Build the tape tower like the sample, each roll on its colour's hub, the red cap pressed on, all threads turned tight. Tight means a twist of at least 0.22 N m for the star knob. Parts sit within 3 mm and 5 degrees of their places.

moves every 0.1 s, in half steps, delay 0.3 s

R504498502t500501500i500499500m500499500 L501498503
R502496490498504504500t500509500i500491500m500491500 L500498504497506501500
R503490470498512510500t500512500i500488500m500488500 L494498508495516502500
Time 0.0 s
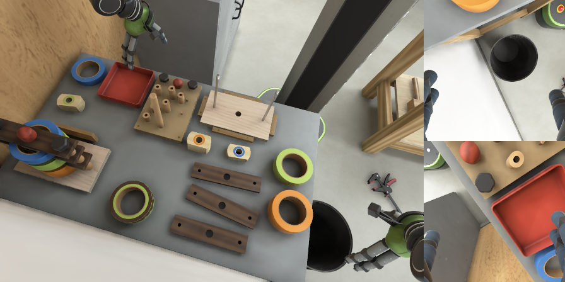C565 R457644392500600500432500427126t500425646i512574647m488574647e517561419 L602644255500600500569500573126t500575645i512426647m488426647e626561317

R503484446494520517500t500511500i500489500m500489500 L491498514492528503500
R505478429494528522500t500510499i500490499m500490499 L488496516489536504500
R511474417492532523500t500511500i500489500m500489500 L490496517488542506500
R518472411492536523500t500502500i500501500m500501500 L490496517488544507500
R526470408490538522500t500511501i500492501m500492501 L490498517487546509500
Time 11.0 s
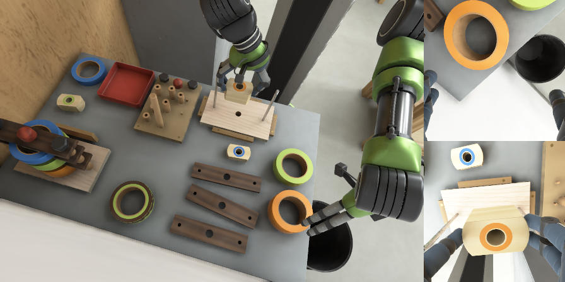C565 R530631350498600500404498526066t500459645i512542647m488542647e530585441 L582643268489598487590516540126t500575645i512426647m488426647e605575348

R504590506
R502556505
hold
hold
hold
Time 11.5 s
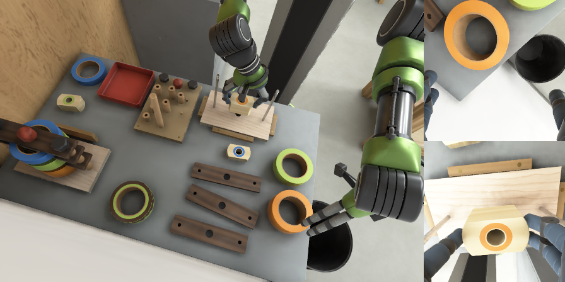C565 R533654353499600501404499526066t500459645i512542647m488542647e530585442 L582644268489598487590516540126t500575645i512426647m488426647e605575348

hold
hold
R500502500
R500508500499500502500
R502512501
R502512501
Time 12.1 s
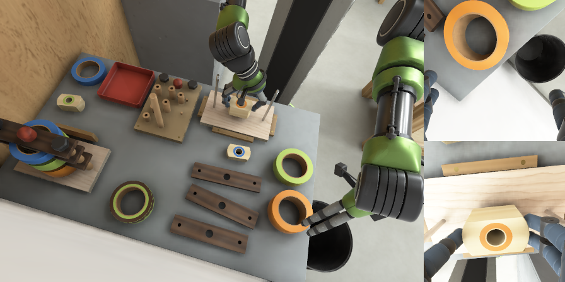C565 R534657353499600500404499526066t500459645i512542647m488542647e530585442 L582644268489598487590516540126t500575645i512426647m488426647e605575348

R502512501
R499512502
hold
hold
hold
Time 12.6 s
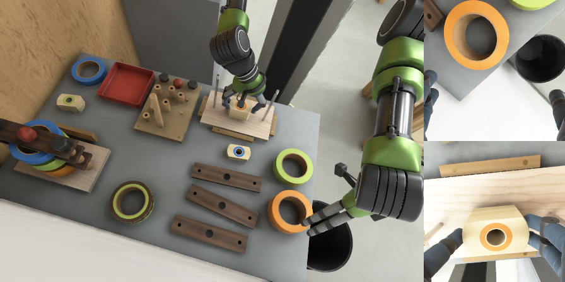C565 R534659353498600500404498526066t500459645i512542647m488542647e530585441 L582644268489598487590516540126t500575645i512426647m488426647e605575348

R501500503t500517497i500485498m500485498
Rt500506500i500495500m500495500
Rt500499500i500501500m500501500
Rt500498500i500502500m500502500
Rt500497500i500503500m500503500
Rt500497500i500504500m500504500
Rt500487500i500512500m500512500
Rm500510500
Rt500491500i500508500
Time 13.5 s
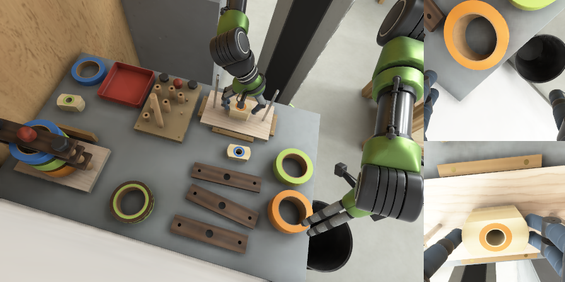C565 R534660353498600500404498526073t500455645i512545647m488545647e530585441 L582644268489598487590516540126t500575645i512426647m488426647e605575348

hold
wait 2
R499470502t500509500i500492500m500492500
R499440502t500513500i500488500m500488500
R497406501t500513500i500488500m500488500
R494386504t500512500i500488500m500488500
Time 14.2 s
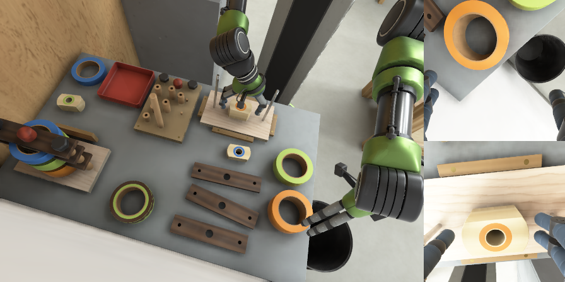C565 R534660353498600500404498526094t500444645i512555647m488555647e530585442 L582644268489598487590516540126t500575645i512426647m488426647e605575348

R485374504t500512500i500488500m500488500
R476372504500502500500t500512500i500488500m500488500
R456378504502508501500t500512500i500488500m500488500
R437390503502518501500t500511500i500488500m500488500
R409424501502528501500t500503500i500497500m500497500
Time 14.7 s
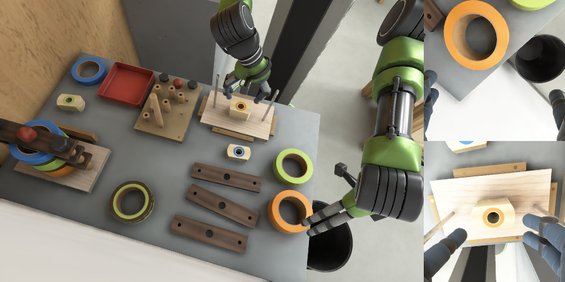C565 R532639353498600500404498526057t500463645i512537647m488537647e530585443 L582644268489598487590516540126t500575645i512426647m488426647e605575348

R388460502502534501500t500510497i500492498m500492498
R377504502502538501500t500501500i500498500m500499500
R377534504501542503500t500509498i500492499m500492499
R381556504501544503500t500499502i500499501m500499501
R384566503501544503500t500505499i500496499m500496499
